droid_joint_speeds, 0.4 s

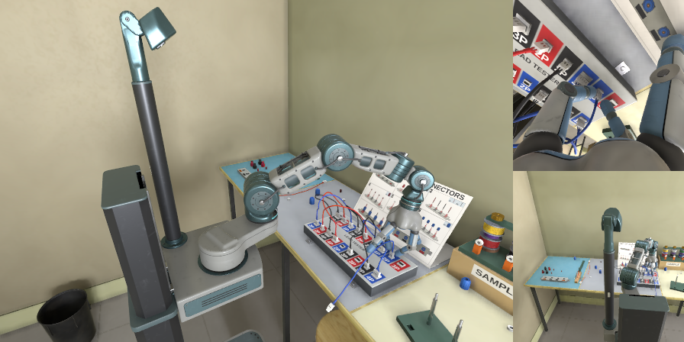R joints -14 37 54 63 20 74 50, 611 -184 77, -23 0 -97, -3 -100 1, 17, tips 0 -19 158, 122 0 140, 0 17 158, -123 0 139. Torso joints 593. Base. Camera -123 -681 731, 38 83 -40, 90 -44 -5

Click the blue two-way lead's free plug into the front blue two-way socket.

[-0.31, 0.59, -0.29, 0.08, -0.90, -0.26, 0.58, 0.89, 0.000, 0.003, -0.002, 0.003, 0.000, -0.001, 0.000, 0.000, 0.000, 0.008, 0.000, 0.007, 0.000, 0.000, 0.000, 0.002]
